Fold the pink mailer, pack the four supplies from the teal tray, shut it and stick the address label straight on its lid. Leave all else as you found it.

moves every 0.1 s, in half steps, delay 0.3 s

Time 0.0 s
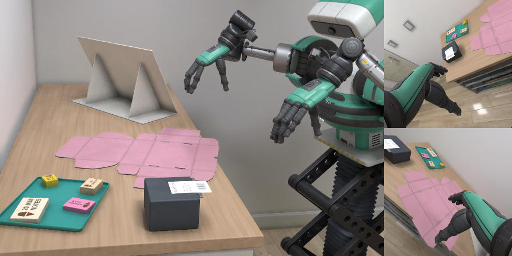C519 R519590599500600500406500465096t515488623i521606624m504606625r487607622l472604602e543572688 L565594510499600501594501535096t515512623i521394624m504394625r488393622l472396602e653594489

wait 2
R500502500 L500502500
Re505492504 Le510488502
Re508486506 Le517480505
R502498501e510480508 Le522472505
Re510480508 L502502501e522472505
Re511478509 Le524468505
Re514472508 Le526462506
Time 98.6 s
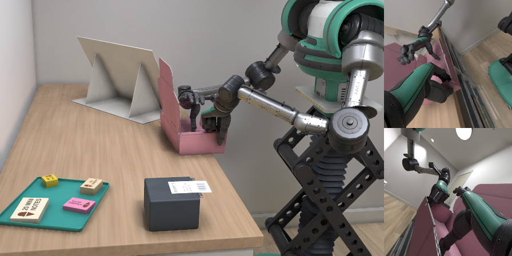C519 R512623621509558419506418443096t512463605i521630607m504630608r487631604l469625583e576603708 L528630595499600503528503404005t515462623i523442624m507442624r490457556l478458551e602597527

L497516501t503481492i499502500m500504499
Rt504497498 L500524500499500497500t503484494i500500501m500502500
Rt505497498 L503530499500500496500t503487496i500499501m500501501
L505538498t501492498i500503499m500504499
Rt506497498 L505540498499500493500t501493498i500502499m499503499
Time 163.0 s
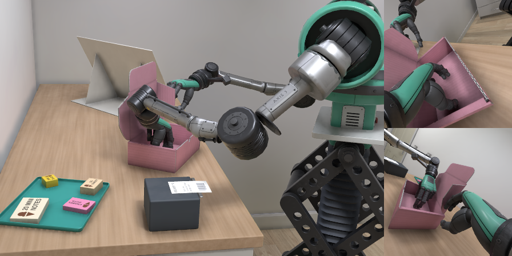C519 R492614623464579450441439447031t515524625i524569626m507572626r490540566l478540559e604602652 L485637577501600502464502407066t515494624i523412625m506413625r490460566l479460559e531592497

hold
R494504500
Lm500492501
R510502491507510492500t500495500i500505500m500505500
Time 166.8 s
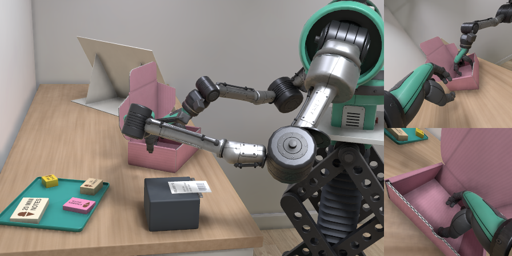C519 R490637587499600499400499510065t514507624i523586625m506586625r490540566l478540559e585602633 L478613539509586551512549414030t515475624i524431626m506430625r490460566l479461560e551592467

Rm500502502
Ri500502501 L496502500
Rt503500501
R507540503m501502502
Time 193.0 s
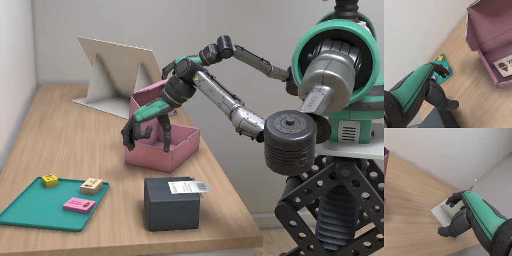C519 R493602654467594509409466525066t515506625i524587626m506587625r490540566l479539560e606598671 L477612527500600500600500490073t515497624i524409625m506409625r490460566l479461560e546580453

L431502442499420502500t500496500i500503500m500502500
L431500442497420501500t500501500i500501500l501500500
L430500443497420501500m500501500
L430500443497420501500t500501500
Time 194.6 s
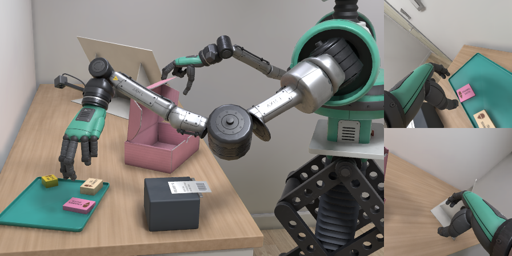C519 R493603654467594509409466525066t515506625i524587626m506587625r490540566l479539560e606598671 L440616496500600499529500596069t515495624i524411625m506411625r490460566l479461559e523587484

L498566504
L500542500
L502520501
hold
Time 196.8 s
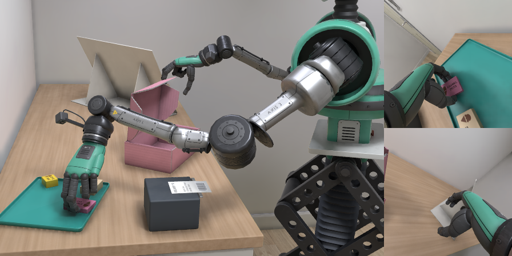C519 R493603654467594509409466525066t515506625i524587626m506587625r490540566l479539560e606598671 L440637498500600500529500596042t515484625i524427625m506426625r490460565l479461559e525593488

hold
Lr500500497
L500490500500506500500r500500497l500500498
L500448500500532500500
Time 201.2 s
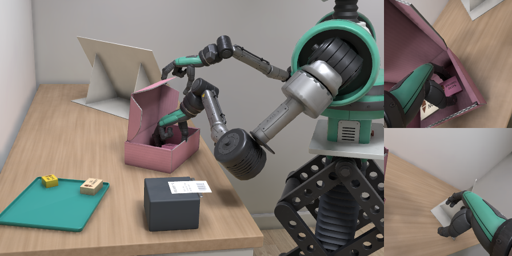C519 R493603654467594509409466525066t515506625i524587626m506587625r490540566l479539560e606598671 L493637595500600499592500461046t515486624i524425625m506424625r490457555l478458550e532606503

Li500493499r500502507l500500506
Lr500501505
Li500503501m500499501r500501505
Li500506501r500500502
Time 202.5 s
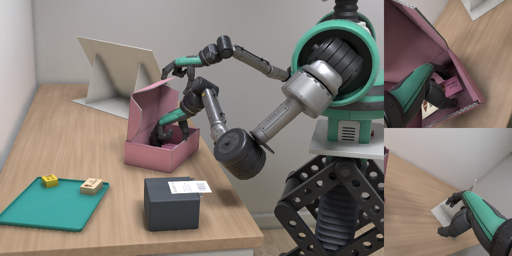C519 R493603654467594509409466525066t515506625i524587626m506587625r490540566l479539560e606598671 L492634594500600499592500461060t515491624i524417625m506415626r490460566l479461560e532606503

L539456453
L543476433
L531490420
L506494407
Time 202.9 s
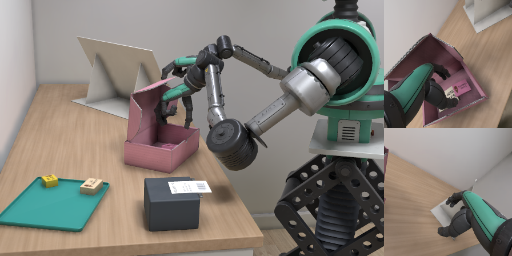C519 R493603654467594509409466525066t515506625i524587626m506587625r490540566l479539560e606597671 L495615591500600499592500461060t515491624i524416625m506415626r490460566l479461560e527601504

L479498394
L461496385501500498500
L452496379
L451496376e545434380
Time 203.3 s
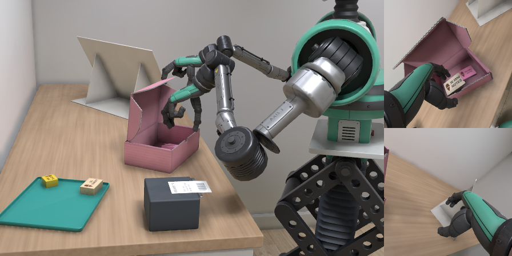C519 R493603654467594509409466525066t515506625i524587626m506587625r490540566l479539560e606597671 L500613575500600500592500461060t515491624i524416625m506416626r490460566l479461560e531601490

L451496376e549416386
L449494386
L443494401500498500500
L428496423500494500500
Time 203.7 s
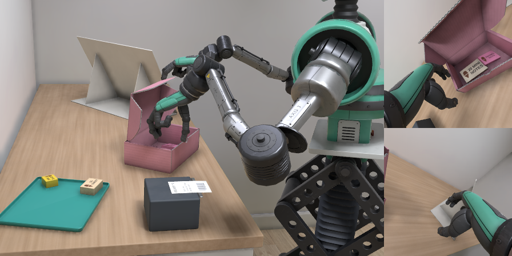C519 R493603654467594509409466525066t515506625i524587626m506587625r490540566l479539560e606598671 L490613550500600500592500461060t515491624i524416625m506416626r490460566l479461560e539592466

L406498444500490500500
L389498461500488500500
L378500465500486500500
L373498467499484502500
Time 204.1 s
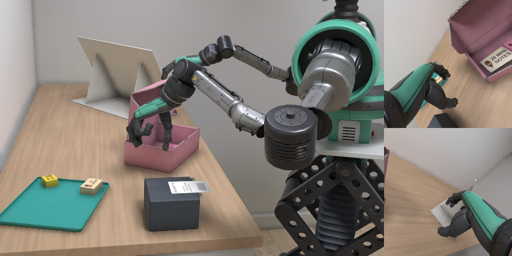C519 R493602654467594509410466525066t515506625i524587626m506587625r490540566l479539560e606598671 L477612532500600500593500463060t515491624i524416625m506416626r490460566l479461560e546577452

L373498467499484502500
L401498477499488502500
L448500490
hold
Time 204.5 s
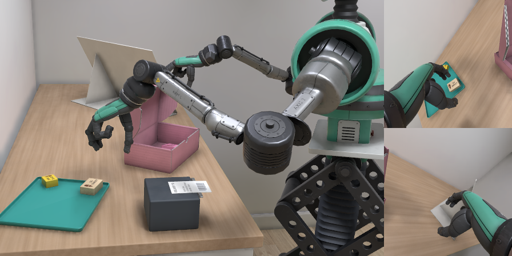C519 R493603654467594509409466525066t515506625i524587626m506587625r490540566l479539560e606598671 L452612524501600500596499473060t515491624i524416625m506416626r490460566l479461560e538583460

hold
hold
hold
hold
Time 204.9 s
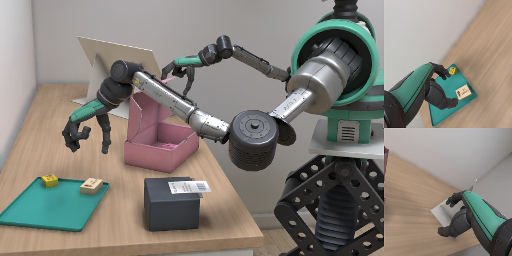C519 R493603654467594509409466525066t515506625i524587626m506587625r490540566l479539560e606598671 L442612522500600500597500476060t515491624i524416625m506416626r490460566l479461560e532585468

L503534499i500499500m500499500
L506570496
L508592497
L503588497
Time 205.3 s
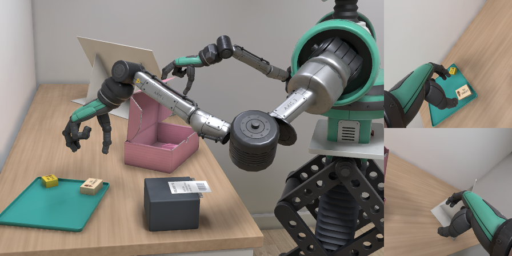C519 R493603654467594509409466525066t515506625i524587626m506587625r490540566l479539560e606598671 L443612522500600500597500476060t515491624i524416625m506416626r490460566l479461560e532585467

L503574499
L501554498
L502530501
hold
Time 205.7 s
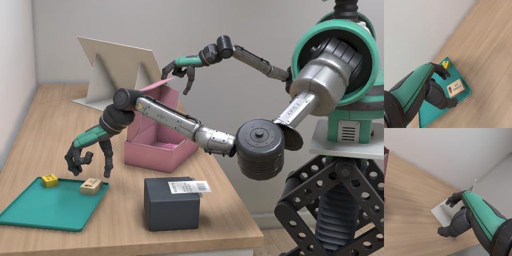C519 R493603654467594509409466525066t515506625i524587626m506587625r490540566l479539560e606598671 L444627522500600500597500476061t515491624i524415625m506415626r490460566l479461560e536589467

L500500500
Lt500498500i500503500m500503500
Lt500495500i500505500m500505500
Li500505500m500505500
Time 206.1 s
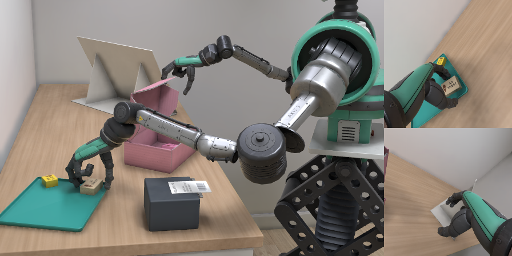C519 R493603654467594509409466525066t515506625i524587626m506587625r490540566l479539560e606598671 L444635522500600500597500476061t515491624i524415625m506415626r490460566l479461560e537592467

Lt500496500i500505500m500506500
Lt500496500i500505500m500506500
Lt500496500i500505500m500506500
Lt500496500i500505500m500506500
Lt500496500i500505500m500506500
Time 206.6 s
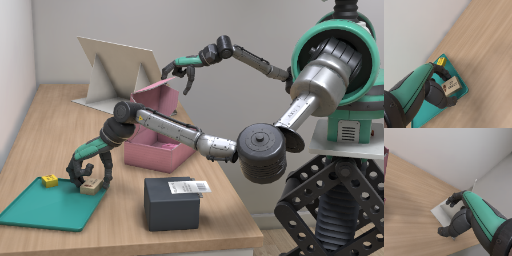C519 R493603654467594509409466525066t515506625i524587626m506587625r490540566l479539560e606598671 L444635522500600500597500476051t515486625i524421625m506420626r490460566l479461560e537591467

Lt500496500i500505500m500506500
Lt500496500i500505500m500506500
Lt500499500i500505500m500503500
Lt499500500i500502500m500500499
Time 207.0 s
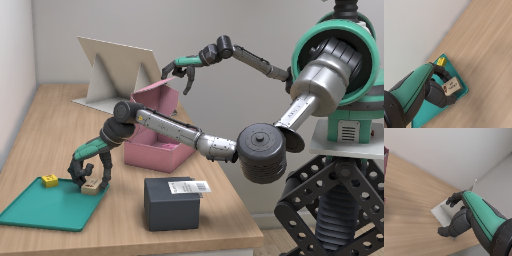C519 R493603654467594509409466525066t515506625i524587626m506587625r490540566l479539560e606598671 L444635522500600500597500476040t515482625i524427625m506428626r490460566l479461560e537591467

Lt500494499m500503499
Lt501488498i499503499m500505498r500500497l500500498
Lt501484497i499505499m500508498
Lt501486497r500500497l501500497
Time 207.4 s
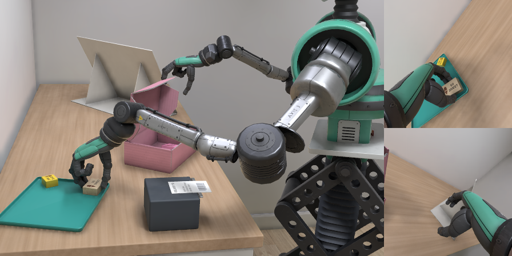C519 R493603654467594509409466525066t515506625i524587626m506587625r490540566l479539560e606598671 L444635522500600500597500476036t515482625i524431626m506431626r490460566l479461560e537591467

Lt501486497i499507498m500508497r500500497l501500497
Lr500500497
Lr500500497l500500498
Lm499508498r500500497l500500498
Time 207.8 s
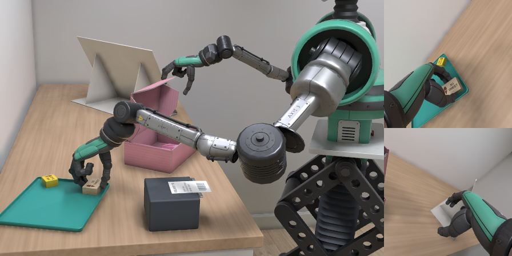C519 R493603654467594509409466525066t515506625i524587626m506587625r490540566l479539560e606598671 L444635522500600500597500476033t515479624i524431626m507431626r490460563l479461557e537591467

L500472500498502499500
L500422500500506500500i500506499r500499497l500499498
L504390502500508500500
L511392505500508500500
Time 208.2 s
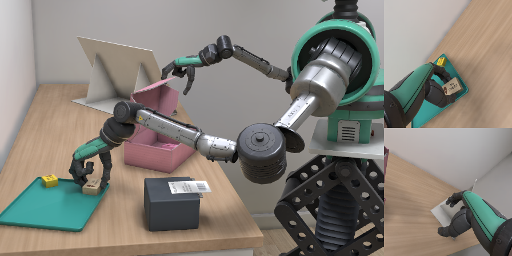C519 R493603654467594509409466525066t515506625i524587626m506587625r490540566l479539560e606598671 L444635522500600500597500476033t515480624i523431625m507432625r490460560l479461554e537591467

L527420509500508500500r499499499l500499499
L550450516500508500500e511476472
L577478523501508498500
L603492529501508498500r500498499l500499499
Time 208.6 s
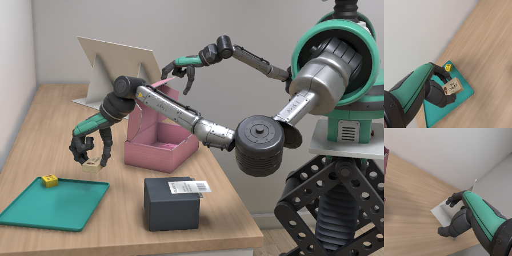C519 R493603654467594509409466525066t515506625i524587626m506587625r490540566l479539560e606598671 L445617522500600499596500472033t516480624i524431625m506432626r491459557l479460552e535586466

L620498534500508500500
L626502536500508500500
L614502544501508498500
L593504558499506497500
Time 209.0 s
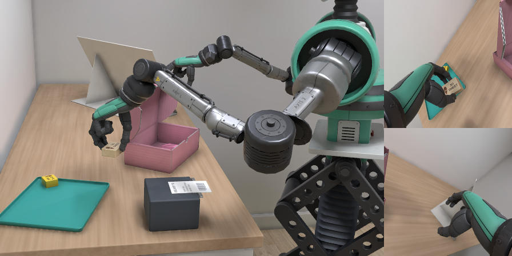C519 R493603654467594509409466525066t515506625i524587626m506587625r490540566l479539560e606598671 L458611526500600500594500467033t516480624i524431625m506432626r490458557l478459552e540582458

L572506577
L556506601501502498500
L546504614
L541504616
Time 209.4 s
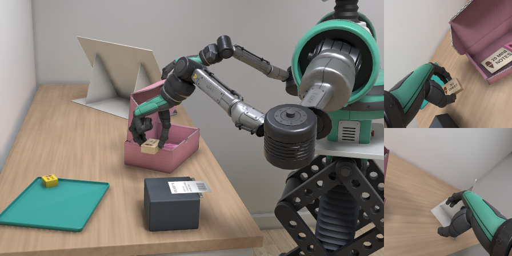C519 R493602654467594509409466525066t515506625i524587626m506587625r490540566l479539560e606598671 L481611535499600499592500462033t516480624i524431625m506432626r490457556l478458551e546577452

L524506609
L498508599
L475514583
L462524567
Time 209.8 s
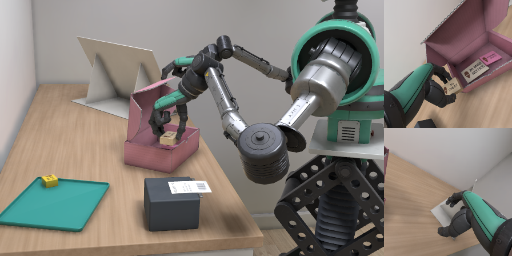C519 R493603654467594509409466525066t515506625i524587626m506587625r490540566l479539560e606598671 L490612553500600500592500461033t516480624i524431625m506432626r490457556l478458551e537593469

L465546544
L478572523
L491576505
L498558499e514508486
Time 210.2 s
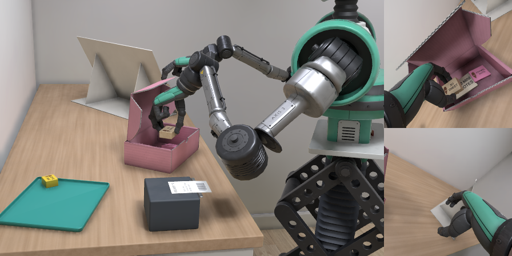C519 R493603654467594509409466525066t515506625i524587626m506587625r490540566l479539560e606598671 L488615574501600499592499461033t516480624i524431625m506432626r490457556l478458551e530599487

L499534497
L501526498
L501520498
L501510498
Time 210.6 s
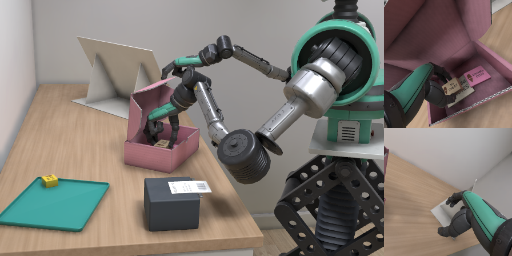C519 R493603654467594509409466525066t515506625i524587626m506587625r490540566l479539560e606598671 L486628577501600500592499461033t516480624i524431625m506432626r490457556l478458551e532602488

Lt500493499i499503499m500504499
Lt500499500i500499500m500499500
Lt500501500
Lt500501500i500498500m500498500
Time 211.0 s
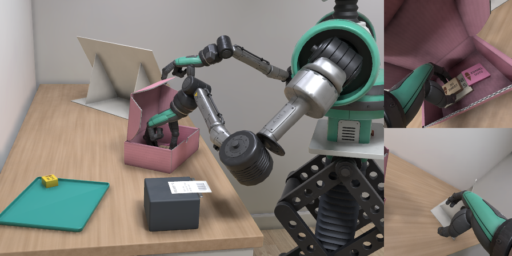C519 R493603654467594509409466525066t515506625i524587626m506587625r490540566l479539560e606598671 L486631577500600500592500461033t515480624i524431625m506432626r490457556l478458551e533602487

Lt500502500i500498500m500498500
Lt500502500i500497500m500497500
Lt500508500i500491500m500489500r500501504l501502502
Lt500506500i500491500l500501503
Lt500503500r500502507l501502506
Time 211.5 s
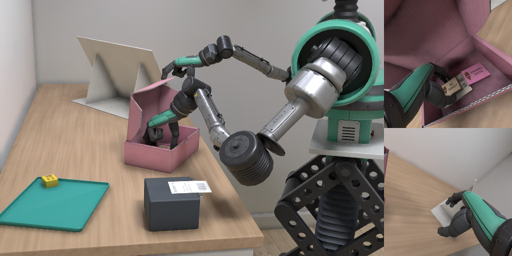C519 R493603654467594509409466525066t515506625i524587626m506587625r490540566l479539560e606598671 L486632577500600500592500461037t515482624i524429625m506430626r490457556l478458551e533602487

Lr500500504l500501504
Lr500499503
Lm500500499r500500502l500500502
hold
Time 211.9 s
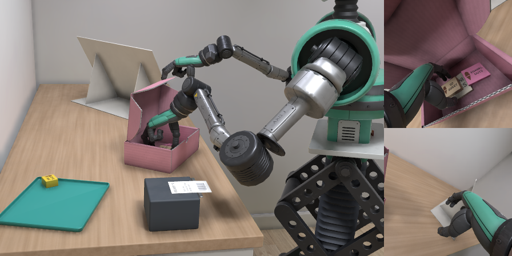C519 R493603654467594509409466525066t515506625i524587626m506587625r490540566l479539560e606598671 L486632577500600500592500461052t515488624i524421625m506420626r490458559l478459553e533602487

hold
L497450501r500501501l500500501
L498404499r500501501
L506398490r500501501
L521434474r500500501l501500501
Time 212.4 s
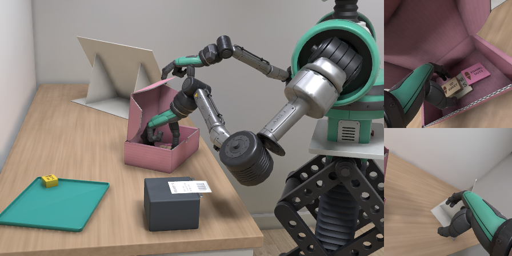C519 R493603654467594509409466525066t515506625i524587626m506587625r490540566l479539560e606598671 L486632577500600500592500461053t515487624i524419625m506419625r490459564l478460558e533602487

L536466448r500500501
L544484425l501501501
L526494409
L500494400
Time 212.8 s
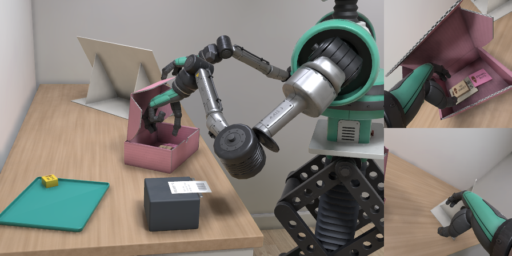C519 R493603654467594509409466525066t515506625i524587626m506587625r490540566l479539560e606598671 L487615574500600500592500461053t515487624i524419625m506419625r490460565l478460559e530599487

L472494389
L458494381e550416393
L448494390500498500500e543414416
L439494410500492500500e528434447
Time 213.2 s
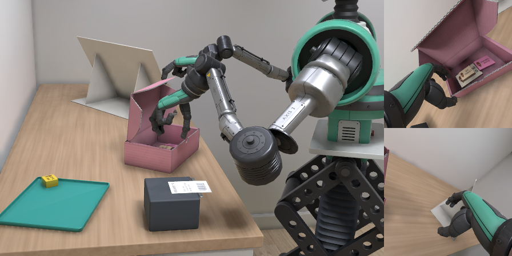C519 R493603654467594509409466525066t515506625i524587626m506587625r490540566l479539560e606598671 L492613557500600500592500461053t515487624i524419625m506419625r490460566l479461560e537594470

L420496441500476500500e496490498
L399498467500458500500t500501500i500499500e465536544
L382500486500448500500
L371500493497444501500m500499500
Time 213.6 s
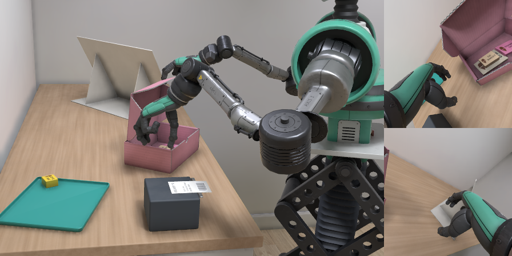C519 R493602654467594509409466525066t515506625i524587626m506587625r490540566l479539560e606597671 L482612536500600500593500463053t515487624i524419625m506419625r490460566l479461560e545578453

L366498495497442501500i500499500
L366498495499442502500t500501500i500499500m500498500
L366498495498440504500
L369498494498442504500t500502500i500499500
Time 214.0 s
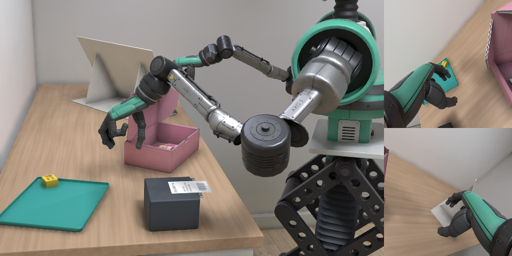C519 R493603654467594509409466525066t515506625i524587626m506587625r490540566l479539560e606597671 L459612531501600500600499494054t515488624i524419625m506419625r490460566l479461560e536587465

L382496497497448503500t500501500i500499500
L399496498497456503500
L416494498498462504500
L448494500498476504500
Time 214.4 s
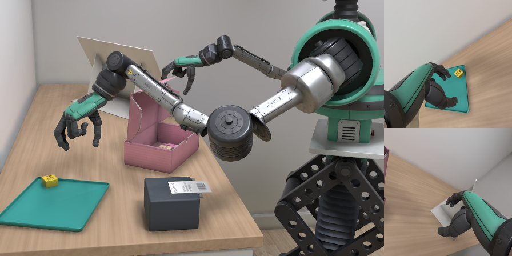C519 R493603654467594509409466525066t515506625i524587626m506587625r490540566l479539560e606597671 L432612529501600501594498534056t515489624i524418625m506417625r490460566l479461560e521587488

L480494502
hold
hold
hold
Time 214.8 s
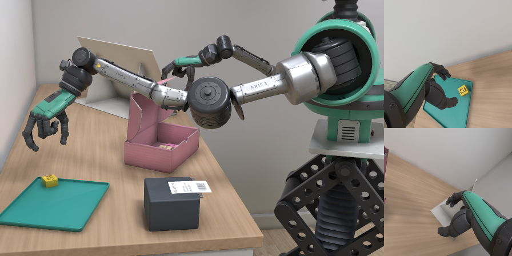C519 R493603654467594509409466525066t515506625i524587626m506587625r490540566l479539560e606597671 L415612528502600501582498557057t515489624i524417625m506417625r490460566l479461560e513576507

L499500502
L499506502
L502536501
L505570498
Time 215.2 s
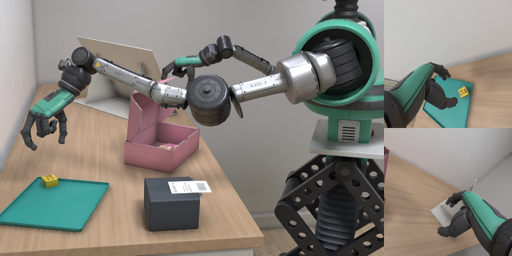C519 R493603654467594509409466525066t515506625i524587626m506587625r490540566l479539560e606597671 L415612528500600500582500557057t515489624i524417625m506417625r490460566l479461560e513576507

L507592499
L504590500
L503576499
L501556498
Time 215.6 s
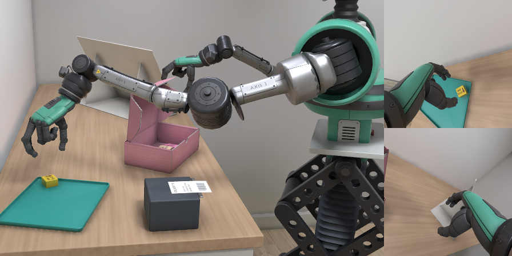C519 R493603654467594509409466525066t515506625i524587626m506587625r490540566l479539560e606597671 L415618528500600500582500557057t515489624i524417625m506417625r490460566l479461560e513579507

L501530498499500502500
hold
hold
Lt500497500i500503500m500502500
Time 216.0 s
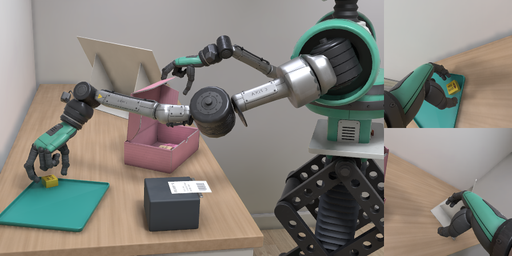C519 R493603654467594509409466525066t515506625i524587626m506587625r490540566l479539560e606597671 L416634528501600500582500557057t515489624i524417625m506417625r490460566l479461560e515583509

Lt500495500i500505500m500505500
Li500505500
L500500500t500495500i500505500m500504500
Lt500496500i500505500m500504500
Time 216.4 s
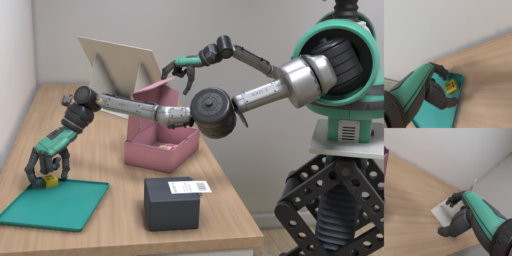C519 R493603654467594509409466525066t515506625i524587626m506587625r490540566l479539560e606597671 L416636528500600500582500557056t515489624i524418625m506418625r490460566l479461560e516584509

Lt500496500i500505500m500504500
Lt500496500i500505500m500504500
Lt500496500i500505500m500504500
Lt500495500i500505500m500504500
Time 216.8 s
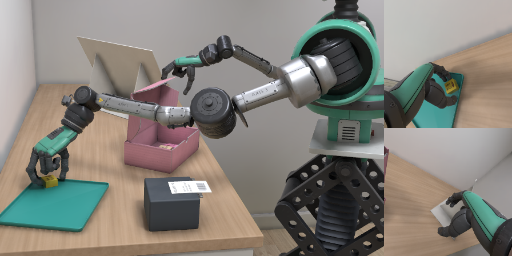C519 R493603654467594509409466525066t515506625i524587626m506587625r490540566l479539560e606597671 L416635528500600500582500557045t515484624i524425625m506423625r490460566l479461560e516584509

Lt500495500i500505500m500504500
Lt500495500i500505500m500504500
Lt500495500i500505500m500504500
Lt500495500i500501500m500504501
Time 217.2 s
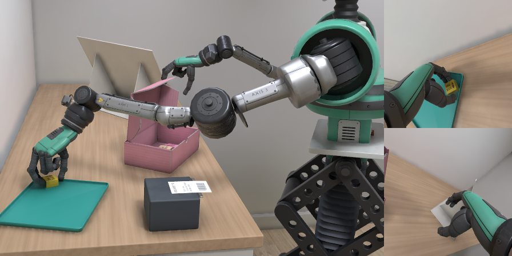C519 R493603654467594509409466525066t515506625i524587626m506587625r490540566l479539560e606597671 L416636528500600500582500557035t515480624i524431625m506428625r490460566l479461560e516584509

Lt499500500m500504501
Lt500496499i499503499m500501499
Lt500491498i499506499m500503498r500500498l500499498
Lt501486496i499508498m500504497r500500497l500500497
Lt501486497m500505498
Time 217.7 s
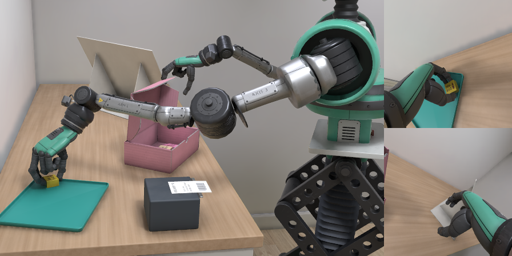C519 R493603654467594509409466525066t515506625i524587626m506587625r490540566l479539560e606597671 L416636528500600499582500557029t515477625i524433626m506432626r490460566l479461560e516584509

Li499508498m500506498r500500497l501500497
Lr500500497
Ll501499498
Lr500500497l500500498
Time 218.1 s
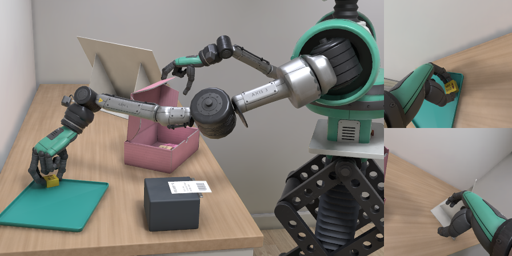C519 R493603654467594509409466525066t515506625i524587626m506587625r490540566l479539560e606597671 L416636528500600499582500557027t515476624i524434626m506432625r490460564l479461557e516584509

hold
Lr500500497l500500498
L500472500500508500500
L499424502500524500500e496488457
L504390502500534500500t502486497r499499498l500499499
